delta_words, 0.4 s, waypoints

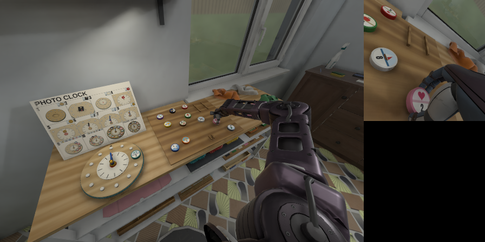R 223 527 584, 1 100 0, 3 0 100, 41, tips 12 10 105, 20 63 106, 5 65 105, -8 34 55, -18 33 50. Base. Camera 555, 0 67 74, 100 0 0

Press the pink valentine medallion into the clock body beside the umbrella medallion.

R left 1 up 34 tipaway 0 close 17t502519497i499489498m500491498r499500496l501500497 B500500500
